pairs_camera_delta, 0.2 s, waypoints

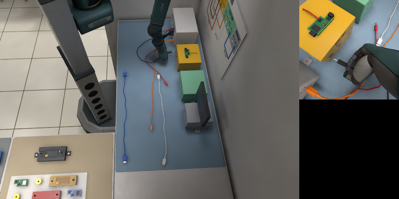R 102 -281 1335, 23 -16 96, 12 98 13, 0, tips 17 37 107, 19 52 108, 7 45 62. Base. Camera 1076, 1 -47 -88

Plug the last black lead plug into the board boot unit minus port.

position x=-4 y=+4 z=+2 rotation rx=-3.8 ry=+4.0 rz=-11.2 thumb thumb_x=+2 thumb_y=+12 thumb_z=-7 index index_x=+2 index_y=-11 index_z=-7 middle middle_x=+0 middle_y=-1 middle_z=+1 | base forward=+0 left=+0 turn_left=+0.0
